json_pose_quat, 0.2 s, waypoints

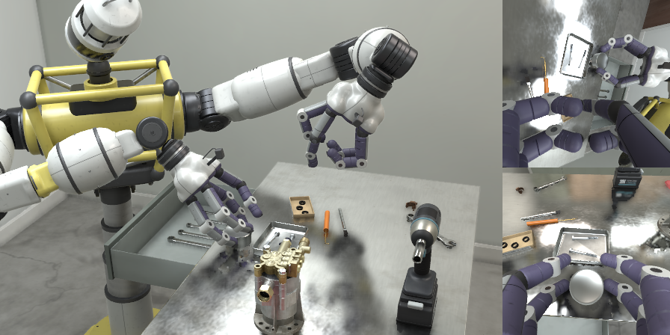R 638 339 204, 34 62 -71, 88 -47 0, 57, tips 29 -42 234, 29 40 234, -29 48 235, -29 -48 235. L 614 542 355, -17 -53 -83, -26 -79 56, 0, tips 0 0 235, 29 -18 173, -29 -18 173, -29 18 173. Camera 2104 71 1045, -89 18 -41, 21 98 -3
{"right": {"position": [0.638, 0.339, 0.204], "rotation": [0.196, -0.792, -0.475, -0.330], "gripper": 0.057, "thumb": [0.029, -0.042, 0.234], "index": [0.029, 0.040, 0.234], "middle": [-0.029, 0.048, 0.235], "ring": [-0.029, -0.048, 0.235]}, "left": {"position": [0.614, 0.542, 0.355], "rotation": [0.289, 0.945, -0.150, -0.044], "gripper": 0.000, "thumb": [0.000, 0.000, 0.235], "index": [0.029, -0.018, 0.173], "middle": [-0.029, -0.018, 0.173], "ring": [-0.029, 0.018, 0.173]}}

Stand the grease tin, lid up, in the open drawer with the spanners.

{"right": {"position": [0.638, 0.339, 0.207], "rotation": [0.196, -0.792, -0.475, -0.329], "gripper": 0.061, "thumb": [0.029, -0.044, 0.235], "index": [0.029, 0.044, 0.235], "middle": [-0.029, 0.041, 0.234], "ring": [-0.029, -0.041, 0.234]}}
